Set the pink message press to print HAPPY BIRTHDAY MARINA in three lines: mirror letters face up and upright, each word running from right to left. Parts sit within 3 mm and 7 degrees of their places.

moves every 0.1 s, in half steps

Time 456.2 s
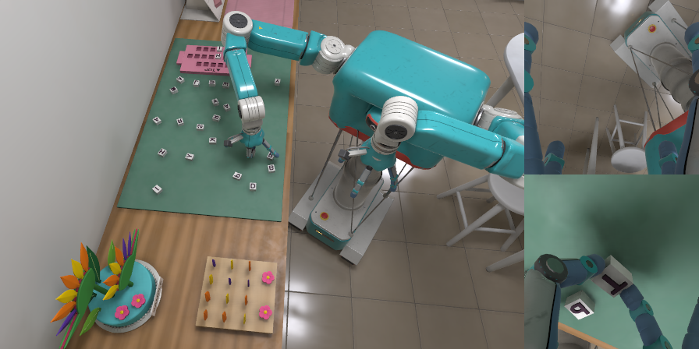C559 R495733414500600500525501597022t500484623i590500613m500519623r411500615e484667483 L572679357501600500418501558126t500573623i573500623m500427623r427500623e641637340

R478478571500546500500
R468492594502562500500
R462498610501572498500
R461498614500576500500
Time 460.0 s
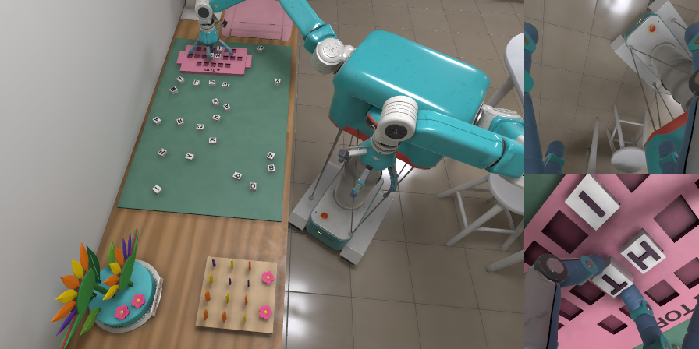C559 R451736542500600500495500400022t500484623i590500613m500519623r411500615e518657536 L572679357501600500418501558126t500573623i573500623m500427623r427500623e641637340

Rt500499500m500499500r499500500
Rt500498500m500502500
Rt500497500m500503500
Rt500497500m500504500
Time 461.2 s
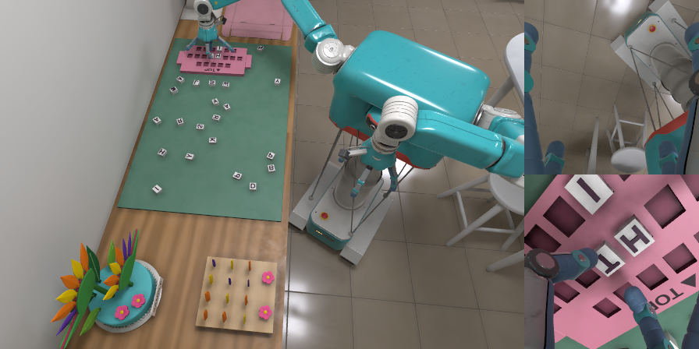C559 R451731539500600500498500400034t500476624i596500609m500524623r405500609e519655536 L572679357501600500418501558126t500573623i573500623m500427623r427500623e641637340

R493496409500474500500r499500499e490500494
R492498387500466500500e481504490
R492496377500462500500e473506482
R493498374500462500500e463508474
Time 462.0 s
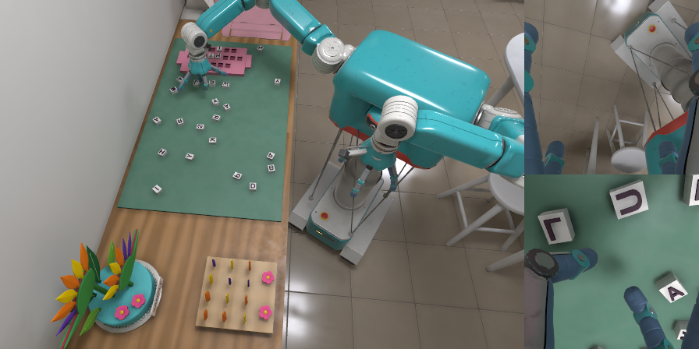C559 R447731489500600500548500412035t500476623i596500609m500524623r405500610e505658526 L572679357501600500418501558126t500573623i573500623m500427623r427500623e641637340

R493496372500462500500
R491496373500462500500
R491496375500462500500
R491498375498462500500
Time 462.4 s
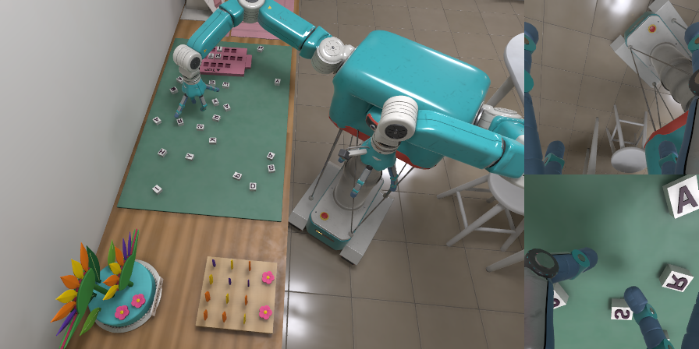C559 R444731461500600501571500430035t500476623i596500609m500524623r405500610e493663511 L572679357501600500418501558126t500573623i573500623m500427623r427500623e641637340

R493496372498462500500
R491496375500462502500
R491496375500462502500e470516396
R492496379499464502500
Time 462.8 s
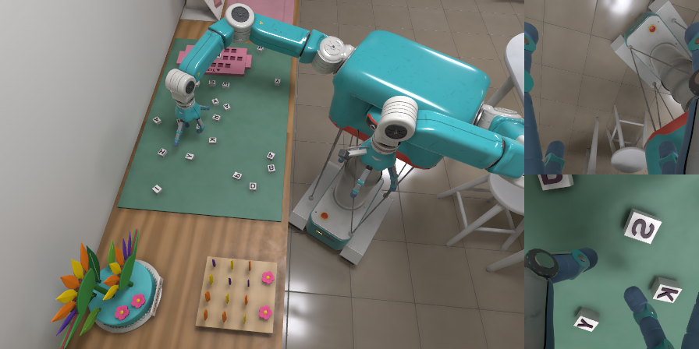C559 R442731434500600500588500453035t500476623i596500609m500524623r405500610e485667490 L572679357501600500418501558126t500573623i573500623m500427623r427500623e641637340

R493496389499466502500
R496500411500472500500
R498502437500480500500
R498502464500488500500
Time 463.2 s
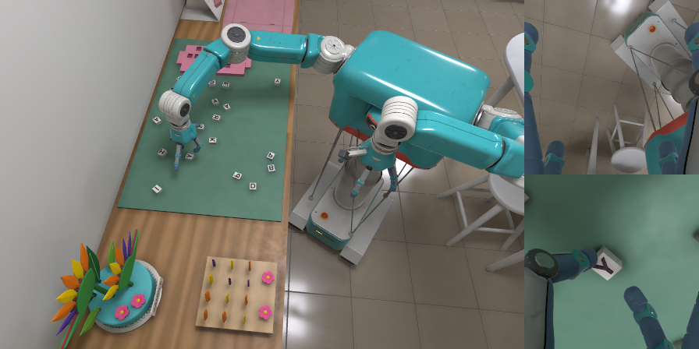C559 R441732414500600500596500472035t500476623i596500609m500524623r405500610e483671471 L572679357501600500418501558126t500573623i573500623m500427623r427500623e641637340

R499500486
hold
hold
R501512504499500502500
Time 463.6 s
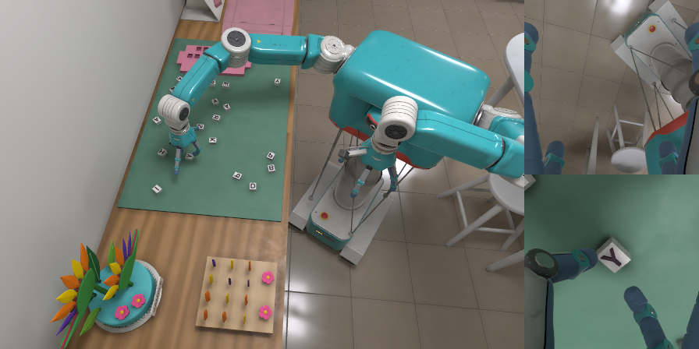C559 R440732412500600500597500474035t500476623i596500609m500524623r405500610e483672469 L572679357501600500418501558126t500573623i573500623m500427623r427500623e641637340

R503528505499502502500
R503534505
R501530504t500505500m500495500
R500516502t500506500
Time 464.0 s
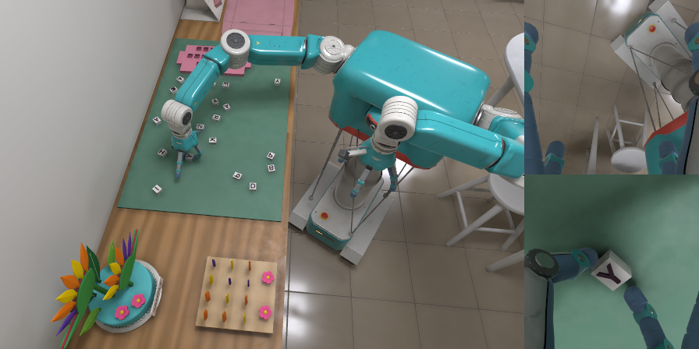C559 R441739412499600500596501473033t500477624i596500609m500523623r405500610e482674470 L572679357501600500418501558126t500573623i573500623m500427623r427500623e641637340

Rt500506500m500494500
Rt500506500m500494500
Rm500494500
Rt500503498m500495498r499500499
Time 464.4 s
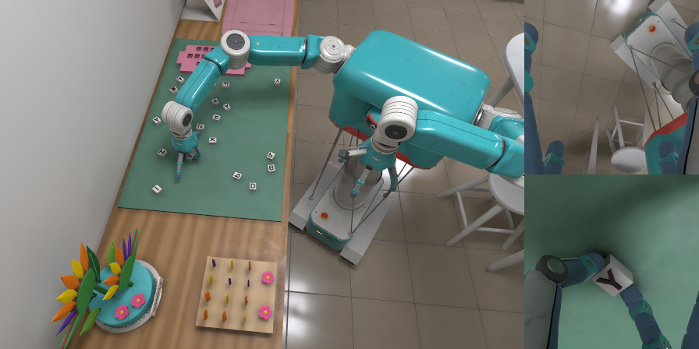C559 R440740412499600500596501473022t500483624i596500609m500518624r405500610e482675470 L572679357501600500418501558126t500573623i573500623m500427623r427500623e641637340

Ri498500502r501500501
Ri497500502
Ri497500502m500497498r502500501
hold
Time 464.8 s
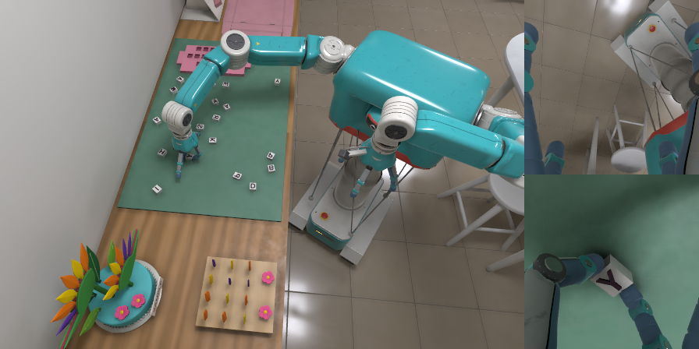C559 R440740412499600500596501473022t500483623i593500611m500518623r407500612e482675470 L572679357501600500418501558126t500573623i573500623m500427623r427500623e641637340

Ri497500503r501500501
R502494501r503500502
R502478501
R501462504500498500500i499500500
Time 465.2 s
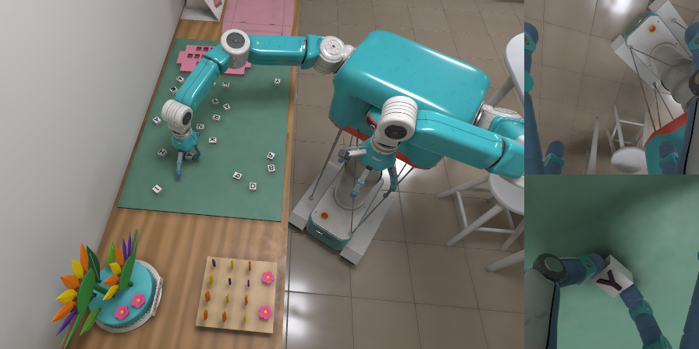C559 R441737412499600500596501474022t500483623i591500613m500518623r410500614e482674470 L572679357501600500418501558126t500573623i573500623m500427623r427500623e641637340

R505456519500492500500
R512460542500482500500
R519476572500470498500
R524492595500460498500
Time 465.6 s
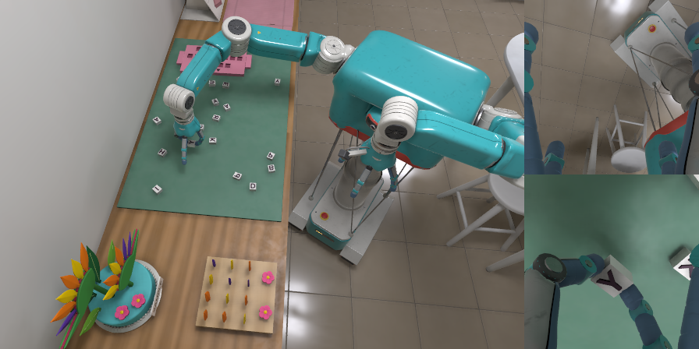C559 R443731421500600500599500486022t500483623i588500616m500518623r411500614e483670480 L572679357501600500418501558126t500573623i573500623m500427623r427500623e641637340

R525498609500454500500
R528498613500450500500
R529498614500450500500
R529498616500450500500
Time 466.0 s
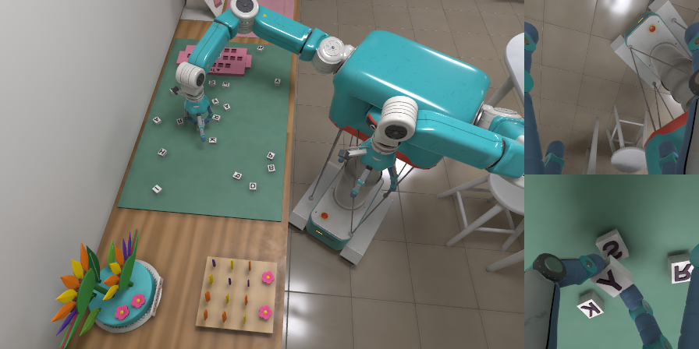C559 R449731448499600500596501527022t500483623i587500616m500518623r411500614e489665503 L572679357501600500418501558126t500573623i573500623m500427623r427500623e641637340

R529498616500450500500
R529498614501450498500
R527498615501450498500
R527498615500450500500e566478571
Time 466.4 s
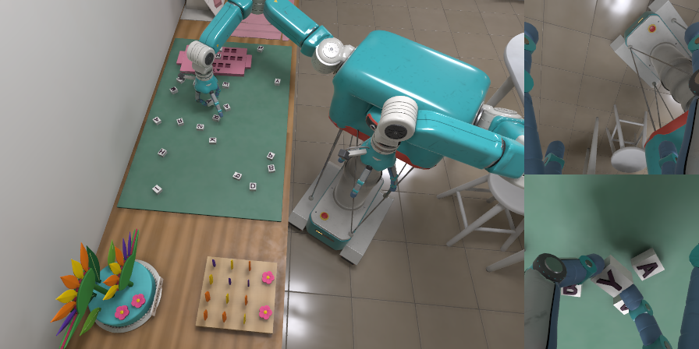C559 R455731472500600500580500560022t500483623i587500616m500518623r411500614e501659521 L572679357501600500418501558126t500573623i573500623m500427623r427500623e641637340

R529498616500450500500e569482568
R529500614500450500500e569484560
R527500615500450500500e570484552
R527498615500448500500e570488545
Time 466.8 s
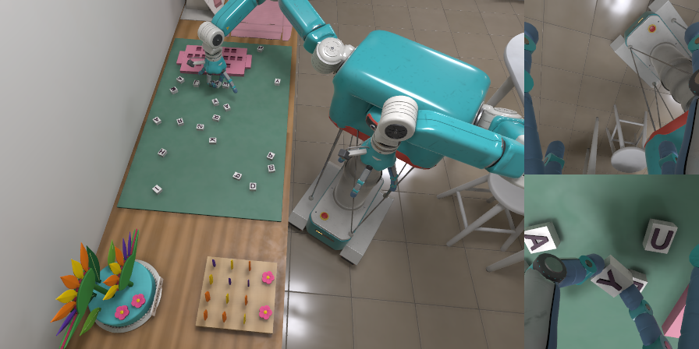C559 R462731497500600500553500585022t500483623i587500616m500518623r411500614e516655534 L572679357501600500418501558126t500573623i573500623m500427623r427500623e641637340

R527496615500448500500e569494541
R528498613500450500500e566498536
R526498605500454500500e559502532
R522500593500458500500
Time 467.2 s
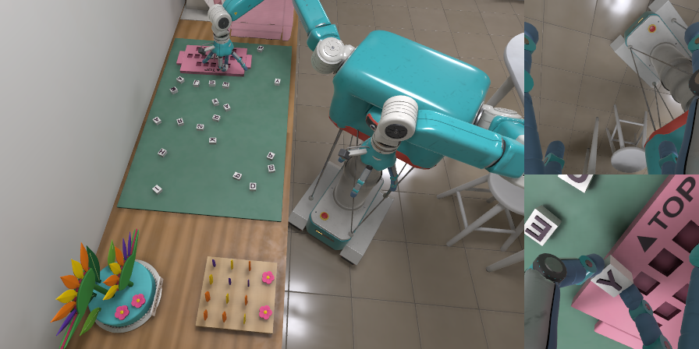C559 R468731520500600500520500598022t500483623i587500616m500518623r411500614e530655543 L572679357501600500418501558126t500573623i573500623m500427623r427500623e641637340

R516504570502468500500e531494511
R511506547502478500500e516480496
R506502525e504480493
Re501490496
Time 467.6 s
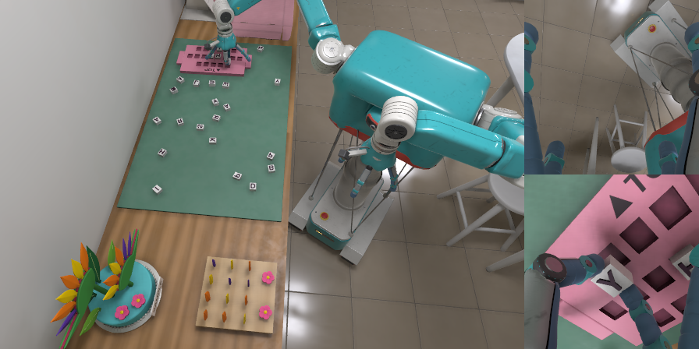C559 R470732529500600500507500600022t500483623i587500616m500518623r411500614e535652543 L572679357501600500418501558126t500573623i573500623m500427623r427500623e641637340

hold
hold
hold
hold
R500498498
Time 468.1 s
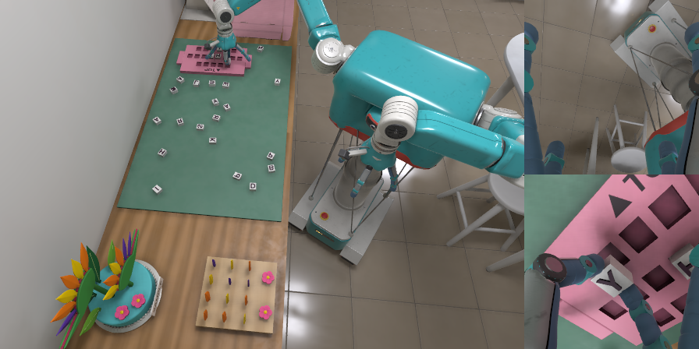C559 R470732529500600500507500600022t500483623i587500616m500518623r411500614e535652543 L572679357501600500418501558126t500573623i573500623m500427623r427500623e641637340

R500500498498498500500
hold
hold
hold
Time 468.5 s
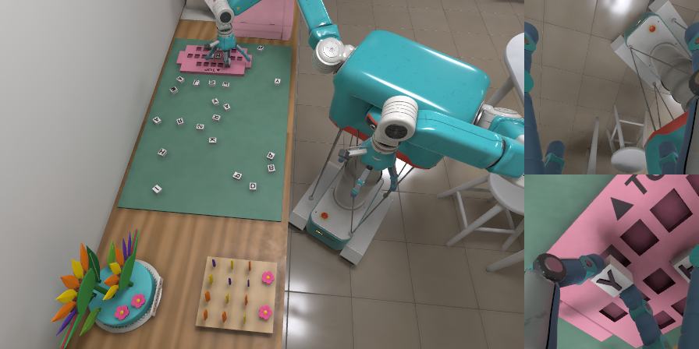C559 R470732529500600500506500600022t500483623i587500616m500518623r411500614e534652543 L572679357501600500418501558126t500573623i573500623m500427623r427500623e641637340

R500504500
R498512500
R498514500t500502500i505500496m500495498
R500510500
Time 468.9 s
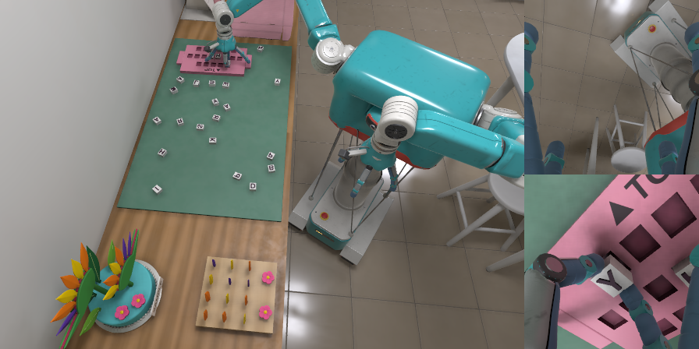C559 R469735529500600500506500600022t500483623i588500615m500518623r411500614e533652543 L572679357501600500418501558126t500573623i573500623m500427623r427500623e641637340

R502508500
R502506500
hold
R500500502
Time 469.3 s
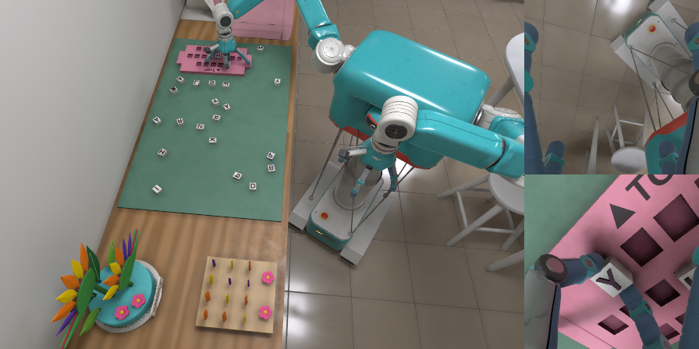C559 R469736529500600500506500600022t500483624i589500614m500518623r411500614e533653543 L572679357501600500418501558126t500573623i573500623m500427623r427500623e641637340

hold
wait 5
Rt500503498m500497498
hold
hold
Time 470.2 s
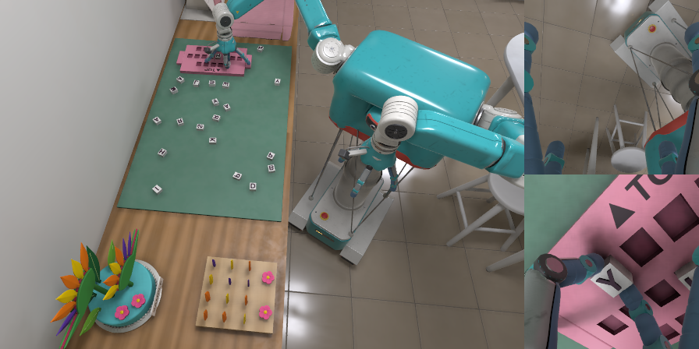C559 R469736529500600500506500600022t500483623i589500614m500518623r411500614e533653543 L572679357501600500418501558126t500573623i573500623m500427623r427500623e641637340

hold
Rt500501500i502500499m500498500
Rt500500501i501500500m500499500
Rt500498500m500501500
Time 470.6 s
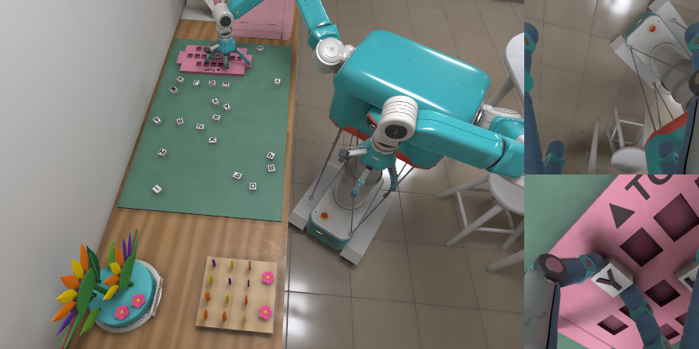C559 R469736529500600500506500600023t500482624i590500614m500519623r411500614e533653543 L572679357501600500418501558126t500573623i573500623m500427623r427500623e641637340

Rt500497500m500503500
hold
Rt500497500i502500499r499500499
Ri505500496r496500497
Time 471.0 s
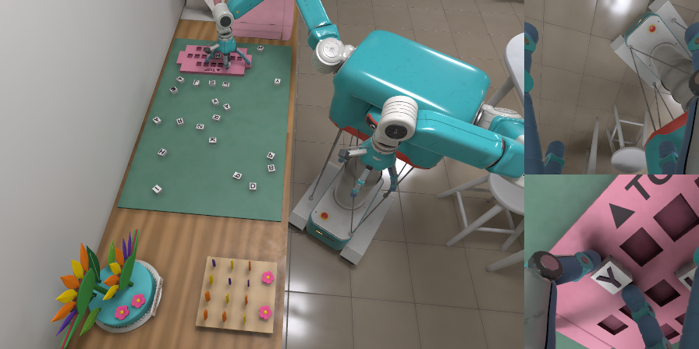C559 R469736529500600500506500600029t500479624i589500614m500521623r410500613e533653543 L572679357501600500418501558126t500573623i573500623m500427623r427500623e641637340

Rr495500496
R500488502t500498499i505500495m500502500
R500472502t500498500i504500496r496500497
R504468491500502500500t500498500m500502500
